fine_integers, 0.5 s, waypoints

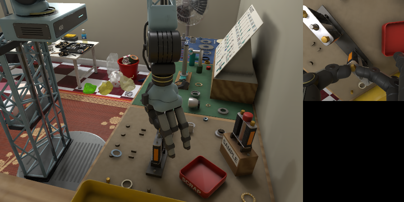R 598 -344 883, 0 0 -100, 63 -78 0, 7, tips 0 -17 158, 30 96 176, 0 14 160, -30 100 175. Base. Camera 635 -916 1359, -10 84 -54, 99 12 0
59790,-34359,88285,29600,10524,21,718,0,-1679,15827,3034,9582,17636,0,1370,16024,-3034,9965,17479,0,0,0

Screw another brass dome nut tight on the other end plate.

59847,-34163,88328,21507,22892,8,1351,0,-2012,15825,3034,11477,16541,0,1720,16030,-3034,11365,16579,12,-1,3
